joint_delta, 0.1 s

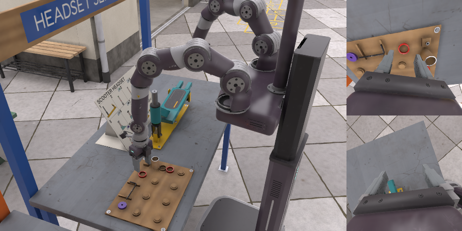R joints 10 35 44 78 -66 35 -41, 451 -374 212, 2 -54 -84, -100 -2 0, 94. L joints 25 59 31 84 1 6 144, 389 339 65, 0 0 -100, -18 -98 0, 56. Torso joints 832. Base. Camera -263 1145 1008, 43 -71 -55, -86 -51 -1

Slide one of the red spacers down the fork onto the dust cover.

L501523498481510496491498 B500500500
